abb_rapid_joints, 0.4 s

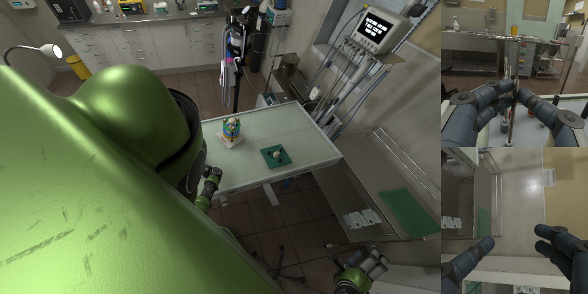R joints 3 -35 144 1 -69 -1, 441 -239 375, 98 -4 -17, 17 -1 99, 49, tips 0 -34 145, 12 33 146, -12 33 146. L joints 35 -15 76 -94 -72 -148, 118 529 144, -83 54 -11, 54 84 0, 2, tips 0 11 145, 12 -8 146, -12 -8 146. Torso joints 831. Base. Head 52 57. Camera 74 56 988, 34 43 -83, 79 -62 0
T_ROB_R: MoveAbsJ [3.4,-34.9,143.7,0.7,-68.7,-0.7], vmax, fine, tool0;
T_ROB_R: g_MoveTo 49.3;
T_ROB_R: Set_thumb [0.0,-33.6,145.2];
T_ROB_R: Set_index [11.5,32.8,146.4];
T_ROB_R: Set_middle [-11.5,32.8,146.4];
T_ROB_L: MoveAbsJ [34.7,-14.5,76.0,-94.5,-72.1,-147.5], vmax, fine, tool0;
T_ROB_L: g_MoveTo 1.6;
T_ROB_L: Set_thumb [0.0,10.5,145.0];
T_ROB_L: Set_index [11.5,-8.1,146.0];
T_ROB_L: Set_middle [-11.5,-8.3,146.3];
Set_torso [831.2];
Set_base [0.0,0.0,0.0];
Set_head [51.9,56.6];

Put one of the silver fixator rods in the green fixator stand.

T_ROB_R: Set_thumb [0.0,-33.8,145.2];
T_ROB_R: Set_index [11.5,33.1,146.4];
T_ROB_R: Set_middle [-11.5,33.1,146.4];
T_ROB_L: MoveAbsJ [34.6,-15.8,79.9,-93.7,-72.0,-150.2], vmax, fine, tool0;
T_ROB_L: g_MoveTo 0.0;
T_ROB_L: Set_thumb [0.0,5.2,142.9];
T_ROB_L: Set_index [11.5,-4.9,144.8];
T_ROB_L: Set_middle [-11.5,-3.6,144.4];
Set_base [-0.1,0.0,0.0];
